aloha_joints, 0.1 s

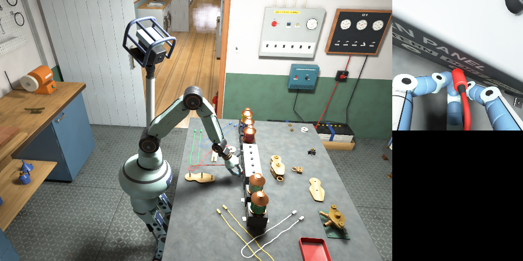R joints -4 31 124 27 -16 68, 534 12 43, 57 -8 -82, -6 -100 5, 6, tips 0 -15 142, -9 8 141, 0 -6 141. Torso joints 309. Base. Camera 352 -1206 1196, -7 82 -57, 100 9 1
[-0.076, 0.533, 2.163, 0.474, -0.279, 1.186, 0.04, 0.000, -0.015, 0.142, -0.009, 0.008, 0.141, 0.000, -0.006, 0.141, 0.309, 0.000, 0.000, 0.000]

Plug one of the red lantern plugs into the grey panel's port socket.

[-0.076, 0.544, 2.139, 0.498, -0.273, 1.166, 0.36, 0.000, 0.014, 0.121, -0.037, -0.021, 0.096, 0.037, -0.021, 0.096, 0.310, 0.000, 0.000, 0.000]
